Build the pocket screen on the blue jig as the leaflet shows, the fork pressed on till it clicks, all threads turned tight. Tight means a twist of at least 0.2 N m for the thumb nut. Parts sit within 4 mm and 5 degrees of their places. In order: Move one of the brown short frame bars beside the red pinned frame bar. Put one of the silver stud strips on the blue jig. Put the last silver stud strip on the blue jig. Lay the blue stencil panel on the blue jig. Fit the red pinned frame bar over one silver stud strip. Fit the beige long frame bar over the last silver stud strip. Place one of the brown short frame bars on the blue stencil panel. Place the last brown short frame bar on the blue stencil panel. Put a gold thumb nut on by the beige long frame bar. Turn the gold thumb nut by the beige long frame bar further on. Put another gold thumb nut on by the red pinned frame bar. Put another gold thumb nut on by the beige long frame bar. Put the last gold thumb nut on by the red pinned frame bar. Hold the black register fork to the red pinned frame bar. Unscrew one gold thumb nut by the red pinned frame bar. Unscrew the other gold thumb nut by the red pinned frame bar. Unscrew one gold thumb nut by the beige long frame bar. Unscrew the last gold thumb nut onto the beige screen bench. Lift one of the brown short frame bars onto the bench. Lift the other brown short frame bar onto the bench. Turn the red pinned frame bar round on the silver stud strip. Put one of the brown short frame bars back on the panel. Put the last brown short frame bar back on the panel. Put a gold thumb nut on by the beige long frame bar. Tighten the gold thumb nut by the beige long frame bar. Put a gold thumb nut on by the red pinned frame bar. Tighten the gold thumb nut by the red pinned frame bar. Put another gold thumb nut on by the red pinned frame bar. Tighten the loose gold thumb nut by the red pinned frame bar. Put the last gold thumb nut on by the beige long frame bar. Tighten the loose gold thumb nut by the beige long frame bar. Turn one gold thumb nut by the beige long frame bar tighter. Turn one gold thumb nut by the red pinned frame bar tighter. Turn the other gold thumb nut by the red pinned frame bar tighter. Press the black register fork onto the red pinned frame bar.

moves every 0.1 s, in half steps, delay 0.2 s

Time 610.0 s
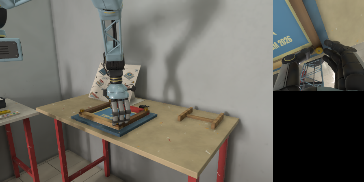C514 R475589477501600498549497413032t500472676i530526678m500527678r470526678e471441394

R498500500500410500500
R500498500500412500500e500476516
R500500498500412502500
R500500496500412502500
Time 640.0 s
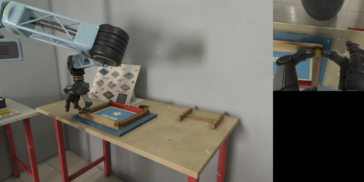C514 R417594521500600500419500559017t500477657i530596676m500517660r470599675e477502425

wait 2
R498500498500498500500t500510495m500484491
R498502496500496500500t500501500m500498500
Rt500499500m500500501
R498502498500496502500m500501500
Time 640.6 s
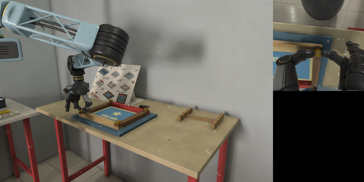C514 R417594521500600500419500558017t500476657i530596676m500517660r470599675e477502425

R498502498500492502500t500499500
R500502498500482500500t500499500m500500499
R500500500500454500500t500495500m500503499
R500500500500424500500t500492500i500514492m500509499r500513492e517444528
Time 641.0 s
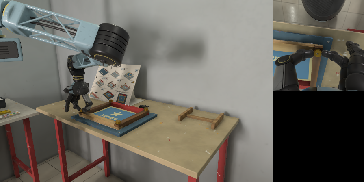C514 R417594521500600500417500555021t500475657i530596676m500519661r470599675e477501425

R500500500500406500500t500492501i500519489m500510499r500519488
R500500500500402502500t500496501i500520488m500506500r500519487e516432536
R500498500500402502500t500501501i500517488m500501501r500512491
R502498500500404502500t500503500r500506495
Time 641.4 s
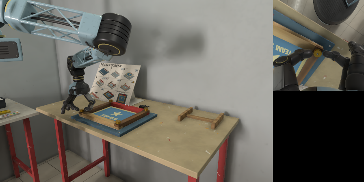C514 R417594521500600500401500513034t500469657i530606670m500526660r470609669e480491430

R502498500500404500500i500507494m500499500r500509492e509430541
R500500500500404500500i500504497r500508493
R500500500500402502500r500505496e505440541
R500498500500402502500r500503497
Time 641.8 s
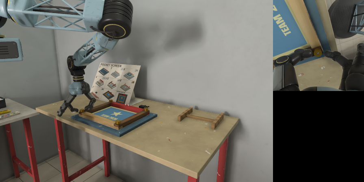C514 R417594521500600500415500447034t500470658i530622659m500527660r470620661e483477439

R500498500500404502500r500501499
R500498500500404502500e494436548
R502500500500404500500
R502500500500414500500e493448539
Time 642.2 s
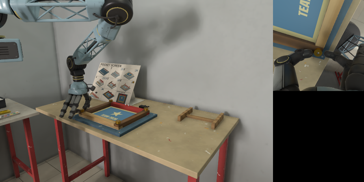C514 R417594521500600500469500405034t500470658i530625657m500527660r470625657e483464448

R500500498500448500500
hold
hold
hold
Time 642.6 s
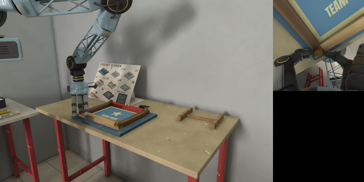C514 R417594521501600500525500403034t500470658i530625657m500527660r470625657e481454456

hold
Rt500504500m500496500
Rt500505500m500495500
hold
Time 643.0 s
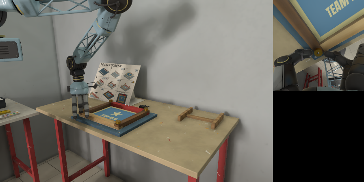C514 R417594521500600500525500403034t500470658i530625657m500527660r470625657e481454456

Rt500504500m500495500
Rm500495500
Rt500498500m500495500
Rt500499499m500498499
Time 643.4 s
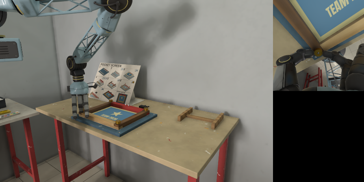C514 R417594521500600500525500403023t500475658i530625657m500521660r470625657e481454456

Rt500507496i500498502m500488493r500496503
R500500502t500514493i500494505m500478487r500493506
Rt500515493i500492507m500477486r500493506
Rt500515493i500492506m500476486r500492506
Rt500515493i500492506m500475486r500492506
Ri500492506m500474485r500492506
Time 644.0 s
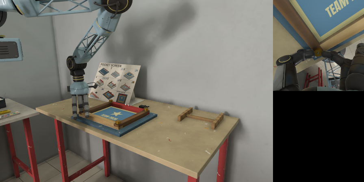C514 R417594521500600500525500403018t500477657i530620661m500518659r470619661e481454456

Rt500515492i500492505m500474484r500492505
Ri500492505m500473483r500492505
R500500500500506500500t500516491i500494504r500492505
R500498500500522500500i500493504m500472482r500492505
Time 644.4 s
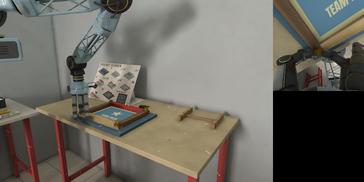C514 R417594521500600500525500403018t500477657i530611668m500518660r470610668e481454456

R500498502500540500500t500517491r500493504
R500498502500548500500i500497501r500496502
R500498502500550500500i500497501r500498501e505530474
R498498500500550500500i500497501r500498501
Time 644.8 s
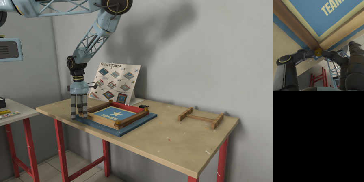C514 R417594521500600500511500401018t500477657i530602673m500518660r470601674e482456454

R498498498500550500500i500495502
R500498500500548500500e503534472
R500498500500548500500
R500498500500548500500
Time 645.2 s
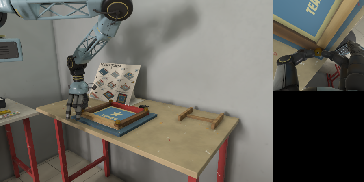C514 R417594521500600500475500403017t500478657i530598675m500518660r470598675e483462449

R500498500500550500500
R498498500500550500500e501532474
R498498500500548500500
R498500498500548500500
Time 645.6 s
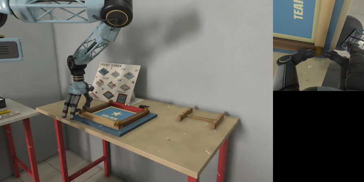C514 R417594521500600500444500417017t500478657i530596676m500518660r470598675e483468444

R498500500500548498500e499536478
R498500500500548498500
R498500500500548500500
R498500500500550500500
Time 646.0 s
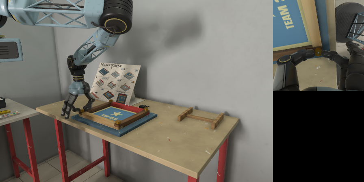C514 R417594521500600500419500441017t500478657i530596676m500518660r470598675e483475439

R498500498500550500500e495538475
R498500498500548500500
R498500498500548500500
R498500498500548500500
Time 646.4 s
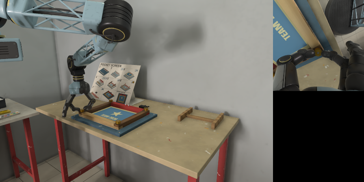C514 R417594521500600500403500477017t500478657i530596676m500518660r470598675e482484434

R498500498500550500500
R498500498500550500500e491540477
R498500498500548500500
R496500498500548500500
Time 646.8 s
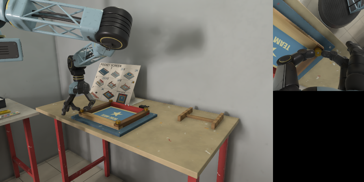C514 R417594521500600500400500507017t500478657i530596676m500518660r470598675e481489431

R496500498500550500500
R496500498500550500500e486544480
R496500498500542500500
R496500498500526500500
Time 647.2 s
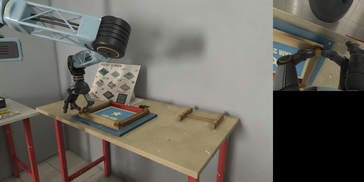C514 R418594521500600500409500541017t500478657i530596676m500518660r470598676e479496427

hold
hold
R500500500500500500500
hold
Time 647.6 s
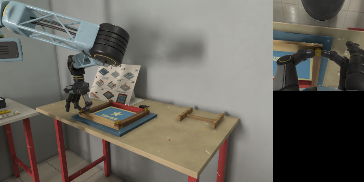C514 R418594521500600500419500559017t500478657i530596676m500518660r470598676e477502425

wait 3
R498500498500498500500t500509496m500485492
R496500498502496502500t500501500m500499500
Rt500499500m500501500
R496500498500498502500t500499500
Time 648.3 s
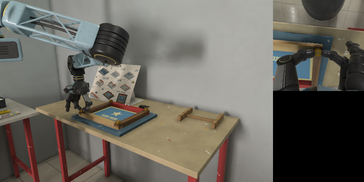C514 R418594521501600500419501558017t500478657i530596676m500518660r470598676e477501425

R496502500500492500500t500499500
R498502500500482500500t500499500m500500499
R500500500500454500500t500495500i500502499m500505500r500502499
R500500500500424500500t500492500i500514492m500510500r500514492e517444528
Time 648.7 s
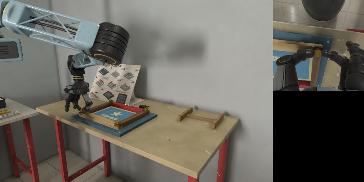C514 R417594521500600500417500556020t500476658i530596676m500519660r470598676e477501425

R500500502500406500500t500492501i500520489r500516490
R500500500500402502500t500496500i500520488m500505500r500516490e516430536
R502498498500402502500t500501500i500515489m500501500r500513490
R502500500500404500500m500499500r500511491e512432536
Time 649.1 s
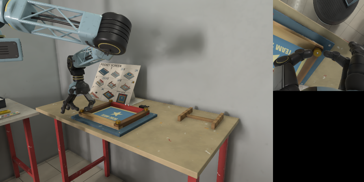C514 R417594521500600500401500513034t500470658i530607670m500527660r470608670e480491430

R500500500500404500500r500506495
R500500500500404502500i500505496e505434541
R502498500500402502500
R500498498500402502500r500504496e499436542
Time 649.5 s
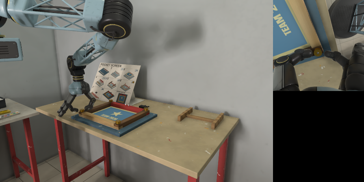C514 R417594521500600500415500447034t500470657i530618663m500528660r470619662e483477439

R500498500500404500500i500505496
R500500500500404500500e495442546
R502498500500404500500r500504496
R500500500500414502500r500503497e491450541
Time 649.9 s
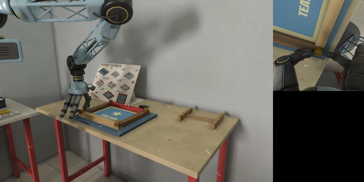C514 R417594521500600500469500405034t500470658i530622659m500527660r470622659e483463448

R500500500500448502500
hold
hold
Rr500503497
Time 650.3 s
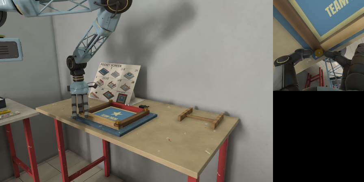C514 R417594521500600500526500403034t500470658i530623659m500527660r470620661e481453456

Rm500499500r500505496
Rt500504500m500496500
Rt500505500m500495500
Rm500495500
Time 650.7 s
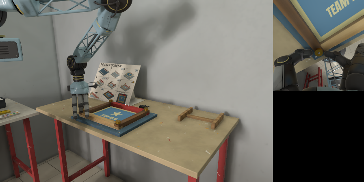C514 R417594521500600500525500403034t500470658i530623659m500527660r470620661e481453456

Rt500503500m500495500
Rt500503500m500495500
Rt500503500m500500499
Rt500503500m500501500
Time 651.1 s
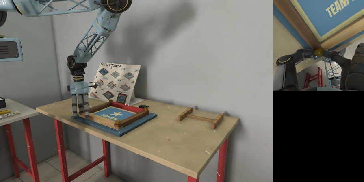C514 R417594521500600500525500403022t500476658i530623659m500521661r470623659e481453456

Rt500504500
Rt500503497i500501499m500490496r500501499
Rt500509494i500497502m500479489r500497502
Rt500515490i500494505m500471482r500494505
Rt500515491i500492507m500472483r500492507
Rt500517491i500494505m500472483r500493505
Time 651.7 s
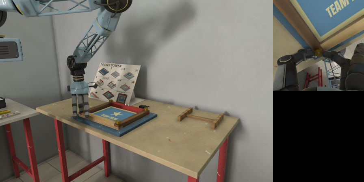C514 R417594521500600500525500403018t500478657i530619662m500519659r470619662e481453456

Ri500495504m500471483r500495504
Ri500495503r500495503
Rm500471482r500494504
Ri500498501
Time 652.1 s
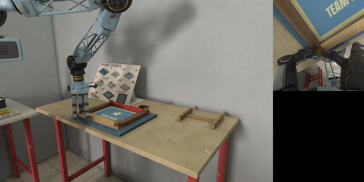C514 R417594521500600500525500403017t500479657i530611668m500519660r470611668e481453456

R500500500498506500500i500495503r500495503
R500500500498522500500i500493504
R500500500500540500500e505526478
R500500500500548498500i500496502r500498501
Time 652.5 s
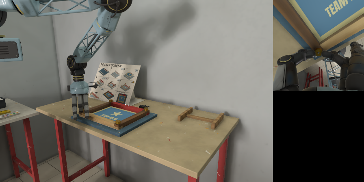C514 R417594521500600500522500402017t500479657i530606671m500519660r470605672e481453456

R500500500500550498500i500496502r500498501
R500502500500550500500e505534470
R500500500500550500500
R500500500500550500500i500497501r500498501
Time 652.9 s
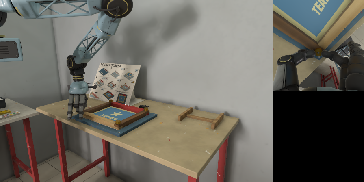C514 R417594521500600500489500401017t500479658i530600674m500518660r470602674e482458452

R500502500500550500500e503538476
R500502500500550500500
R500502500500546500500i500498501r500498501
R500502500500534500500
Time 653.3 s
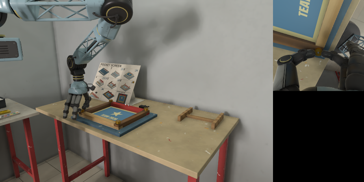C514 R417594521500600500456500410016t500479658i530597676m500518660r470600674e483465447

R500502500500524500500
R500500500500498500500
hold
hold
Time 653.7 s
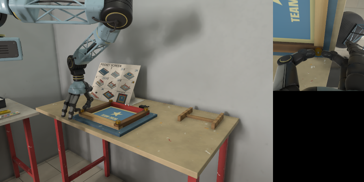C514 R417594521500600500438500422017t500479658i530595676m500518660r470599675e483469443

hold
hold
R500500498500506500500
R500502498500510500500
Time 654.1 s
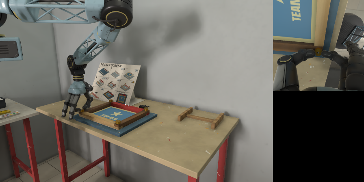C514 R417594521500600500442500419016t500479658i530595676m500518660r470599675e483468444

R500502498500514500500
R500502498500512500500
R500502498500510500500
hold
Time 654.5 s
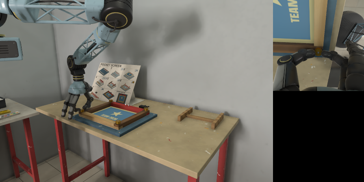C514 R417594521500600500436500423017t500479658i530595676m500518660r470599675e483469443

hold
R500500500500500500500
hold
hold
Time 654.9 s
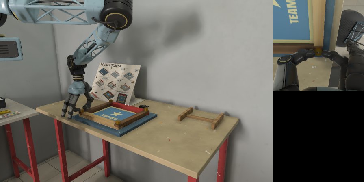C514 R417594521500600500435500424017t500479658i530595676m500518660r470599675e483470443

hold
Rt500514491m500476485r500499500
Rt500506497m500489495
Rt500499500m500499500r500501500
Rm500501500r500501500
Rt500499500
Rt500499500m500501500
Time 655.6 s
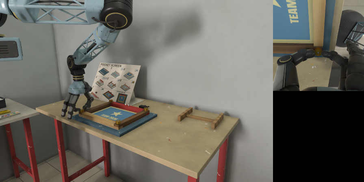C514 R417593521500600500435500424018t500478658i530595676m500519660r470599675e483470443

Rt500497500m500502500
Rt500493500i500507497m500506499r500506497
Rt500491501i500517491m500508499r500513492
Rt500495501i500522486m500506500r500513491
Rt500498500i500518487m500503500r500517487
Ri500514489r500512491
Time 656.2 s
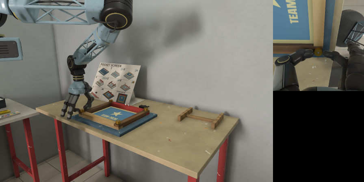C514 R417594521500600500435500424029t500472658i530602674m500525660r470604672e483470443

Rt500501500i500509493r500511491
Rr500506495
Ri500502498
Rm500499500r500502498
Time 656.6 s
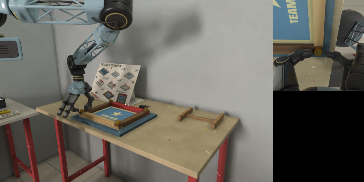C514 R417594521500600500435500424034t500470658i530622659m500528660r470621660e483470443

Ri500501499
hold
R500494500
R502478500500502500500
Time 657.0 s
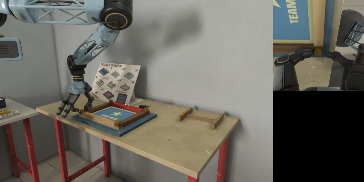C514 R417594521500600500435500424033t500471658i530624657m500527660r470624657e483470443

R509462509500504500500
R525450529500510500500
R542454553500518500500e499474510
R562472576500528500500e500490518
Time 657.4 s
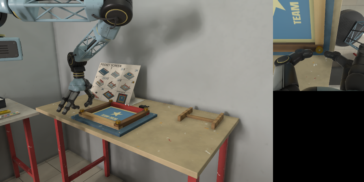C514 R418588522500600500433500426033t500471658i530625657m500527660r470624657e483467442

R572492587500536500500e498510532
R576500593500540500500e500514536
R574502593500542500500e499522542
R574500591500544498500e497518546
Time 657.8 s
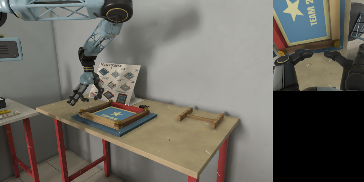C514 R431584537500600500419500441033t500471658i530625657m500527660r470624657e483464446

R572504589502542498500e494522550
R571508585502536498500e495522546
R560520571502528498500e493530545
R541536549500520498500
